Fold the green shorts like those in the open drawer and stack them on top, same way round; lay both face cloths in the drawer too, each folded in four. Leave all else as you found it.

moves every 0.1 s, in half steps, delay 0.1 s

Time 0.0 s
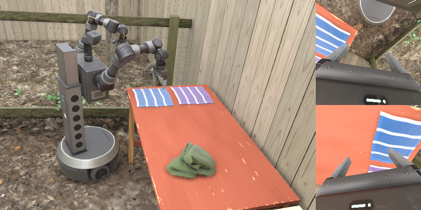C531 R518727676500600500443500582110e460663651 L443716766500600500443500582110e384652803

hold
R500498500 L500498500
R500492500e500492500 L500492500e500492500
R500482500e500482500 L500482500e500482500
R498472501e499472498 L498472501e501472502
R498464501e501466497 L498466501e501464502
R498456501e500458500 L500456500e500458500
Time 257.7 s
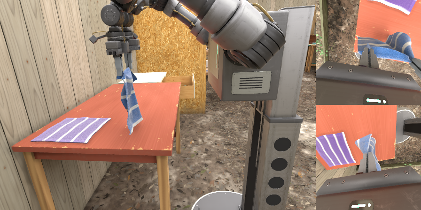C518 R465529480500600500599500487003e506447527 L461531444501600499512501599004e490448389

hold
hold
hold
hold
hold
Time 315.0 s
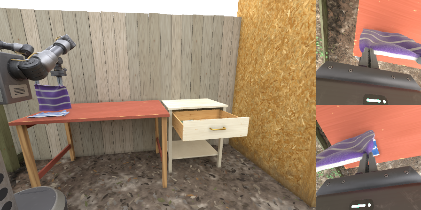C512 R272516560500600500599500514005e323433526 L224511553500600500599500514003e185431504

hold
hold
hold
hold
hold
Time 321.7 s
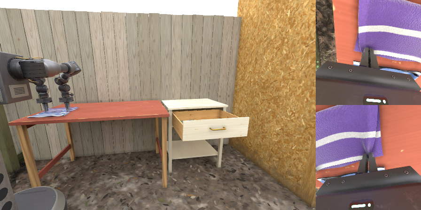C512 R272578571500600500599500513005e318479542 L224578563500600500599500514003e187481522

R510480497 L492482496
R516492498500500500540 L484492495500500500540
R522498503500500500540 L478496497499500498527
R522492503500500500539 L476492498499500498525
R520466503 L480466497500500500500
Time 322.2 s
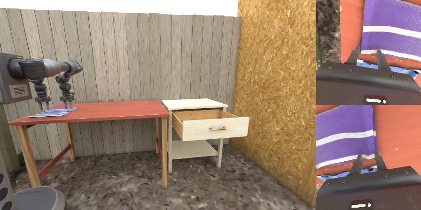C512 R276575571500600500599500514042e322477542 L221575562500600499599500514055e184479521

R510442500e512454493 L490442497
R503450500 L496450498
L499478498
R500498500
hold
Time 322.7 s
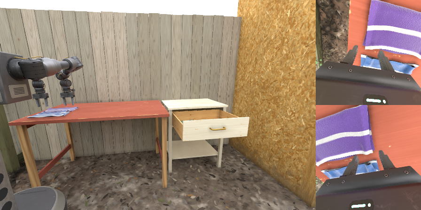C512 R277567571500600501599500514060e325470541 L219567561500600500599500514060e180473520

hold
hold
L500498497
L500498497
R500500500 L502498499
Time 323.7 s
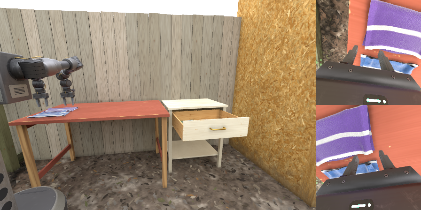C512 R278567571500600500599500514060e325470541 L220567561500600500599500514060e180473520

R478488524 L525488439e481480494
R470482530 L532482422
R469482528 L531482420
R470482530 L533484421500500500500
R468486531 L537486425
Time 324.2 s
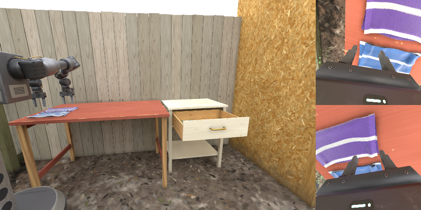C512 R272564577500600500599500514064e318469541 L226564546500600500599500514064e177469519

R453494520 L554494448
R436504508 L572504469
R426510500 L585510484
R426510500 L586510489
R426510500 L588510487
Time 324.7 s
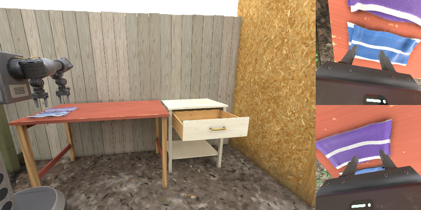C512 R258563580500600500599500514064e303472540 L241563536500600500599500514064e186470520

R432508498 L580510488
R454504499 L553506491e550502498
R480502500 L522502496
hold
L500500500
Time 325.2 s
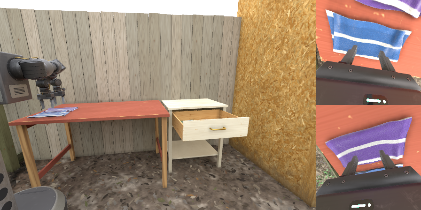C512 R247565580500600500599500514064e288476536 L255565534500600500599500514064e200472521

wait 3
R501500502 L498500501
hold
R501502502499500498500
hold
R499500498
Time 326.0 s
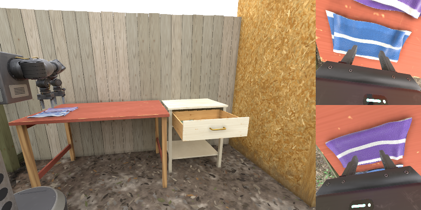C512 R247565580500600500599500514064e288476536 L255565535500600500599500514064e200472521

hold
R499518498 L503520498
R499556498501500502500 L508556497
R498578497 L509578496
R499572498 L504572499
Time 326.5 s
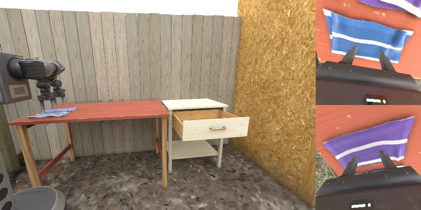C512 R246569580500600500599500514064e287480536 L255569534500600500599500514064e201475521

R500548500 L502548499
R499528498 L499528498
R499512498 L500514500
hold
hold
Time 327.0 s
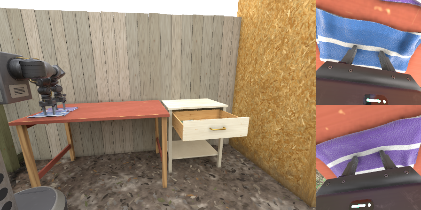C512 R246580580500600501599500514064e285487536 L256580534500600500599500514064e203483521

hold
R499506498500500500490 L499506498500500500490
R499506498500500500490 L499506498500500500490
R499506498498500501490 L500508500500500500490
R500506500497500500494
R500506500497500500503
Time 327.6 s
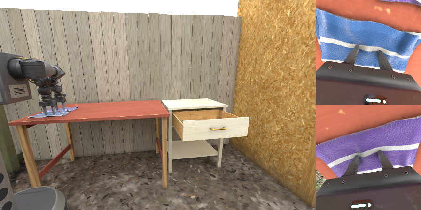C512 R246580580500600501599500514054e286487536 L256580534500600501599500514055e203483521

hold
R500506500500500500500
R500506500500500500490 L499506498498500501494
R500506500500500500490
L500508500
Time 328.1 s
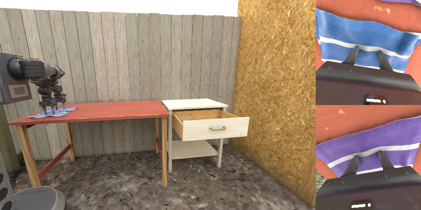C512 R246580580500600501599500514056e285488536 L256580534500600501599500514055e203483521

hold
R500506500500500500503
R500506500500500500495 L500508500500500500493
hold
R500506500497500500495
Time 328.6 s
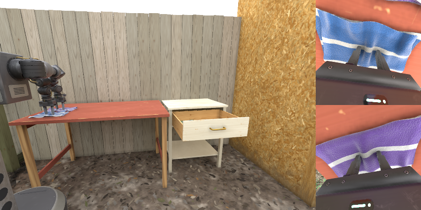C512 R246580580500600501599500514047e285488536 L256580534500600501599500514042e203483521

hold
L497508500
R502506499500500500500
R502506499500500500492 L497508500499500498492
hold
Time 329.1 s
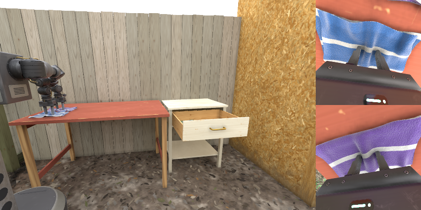C512 R246580580500600500599500514043e285488536 L256580534500600501599500514042e203483521

R500508500500500500492
L500508500498500501500
L500508500
R500506500498500501493 L500508500498500501493
hold
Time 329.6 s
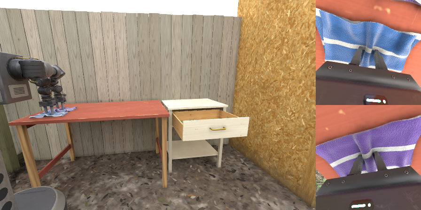C512 R246580580500600501599500514035e285488536 L256580534500600500599500514035e203483521

hold
R500508500499500498500
R500508500499500498492 L498508501500500500492
hold
hold
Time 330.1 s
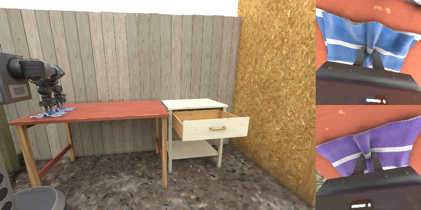C512 R246580580500600501599500514021e285488536 L256580534500600500599500514022e203483521

L500510500
R502508499500500500490 L500510500500500500490
R502508499500500500490 L500510500500500500490
R502508499500500500492 L499510498498500501493
R502508499497500500492 L499510498497500500493
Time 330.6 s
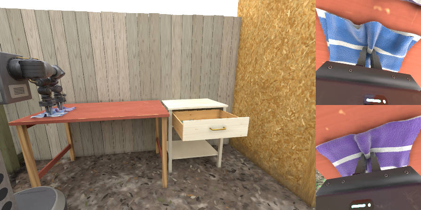C512 R246580580500600501599500514010e285488536 L256580534500600501599500514014e203483521

R502508499497500500495 L498510501499500498493
R502508499499500498495 L498510501499500498495
L500510500500500500495
L500510500498500501495
hold
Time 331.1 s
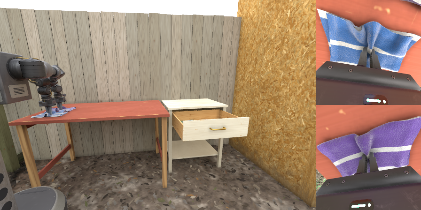C512 R246580580500600501599500514008e285488536 L256580534500600501599500514010e203483521

hold
R503490500497500500500 L498492501
R504472499 L498474501
R504452499497500500500 L497454500
R502440499 L499440498
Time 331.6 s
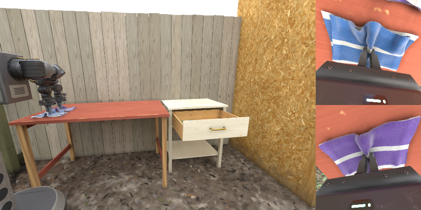C512 R247577580500600500599500514008e286486536 L256577534500600500599500514009e203482521

R502434499 L498434497
R503434500 L498436497
R503436500 L497438500
R504438499 L496438501e494450492
R509440498 L490440500e488450491
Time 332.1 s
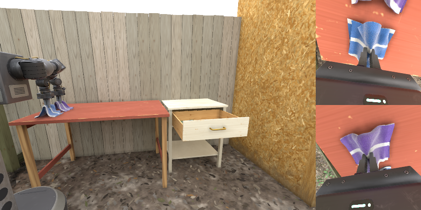C512 R247561580500600500599500514008e288475536 L255562534500600500599500514009e200471520

R517440500 L485442496e484446489
R522444499 L481444494e482440486
R523446501 L479444495e481442484
R523446501 L479446495e476452485
R520448500 L481450494e478462487
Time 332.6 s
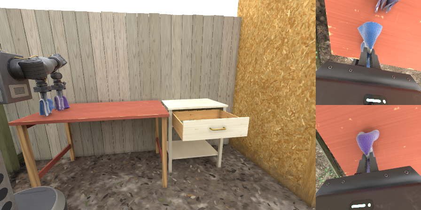C512 R252547580500600500599500514008e293465536 L251547533500600500599500514009e196457517

R512466499 L485466496
hold
hold
hold
hold
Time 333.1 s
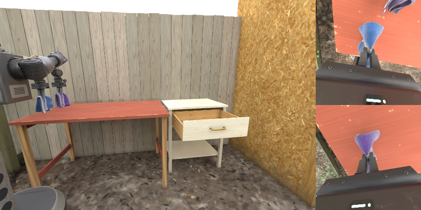C512 R254542580500600499599500514008e295460535 L249542533500600500599500514009e193452516

hold
hold
hold
hold
hold
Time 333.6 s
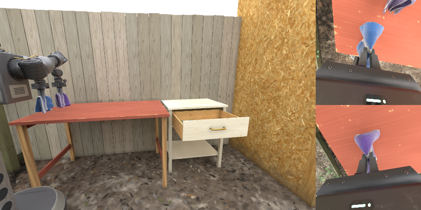C512 R254542580500600499599500514008e295460535 L249542533500600500599500514009e193452516

hold
hold
hold
hold
hold
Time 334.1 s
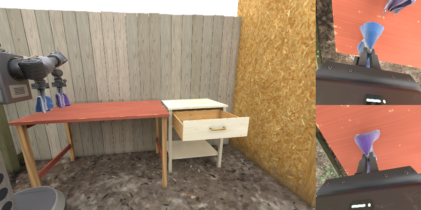C512 R254542580500600499599500514008e295460535 L249542533500600500599500514009e193452516

hold
hold
hold
hold
hold
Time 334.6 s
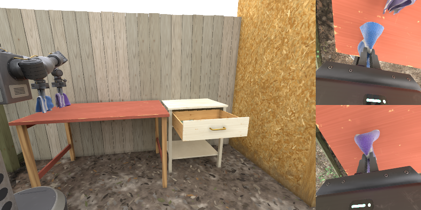C512 R254542580500600499599500514008e295460535 L249542533500600500599500514009e193452516

hold
hold
hold
hold
hold
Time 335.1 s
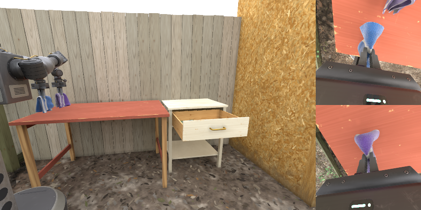C512 R254542580500600499599500514008e295460535 L249542533500600500599500514009e193452516

hold
hold
hold
hold
hold
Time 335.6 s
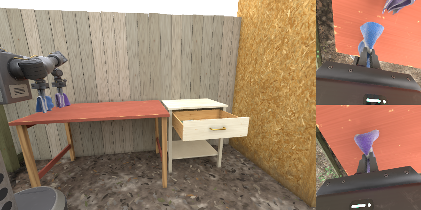C512 R254542580500600499599500514008e295460535 L249542533500600500599500514009e193452516

hold
hold
hold
hold
hold
